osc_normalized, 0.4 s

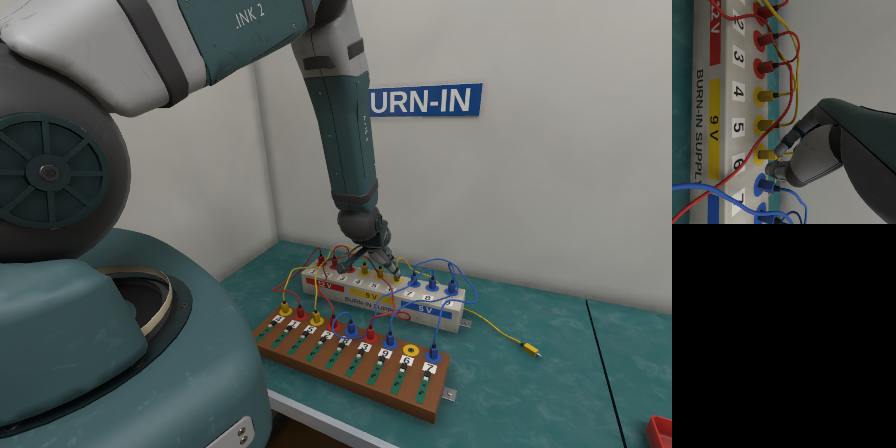R 622 154 99, 44 -33 -83, 60 80 0, 4, tips 15 30 125, 17 55 122, 6 44 74. Base. Camera 62 -236 508, 64 66 -39, 70 -71 -6

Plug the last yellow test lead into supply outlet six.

[0.003, 0.001, 0.003, 0.000, 0.000, 0.000, 0.70, 0.000, 0.000, 0.000, 0.011, -0.074, 0.000, 0.000, 0.000, 0.000, 0.002, 0.000, 0.000]
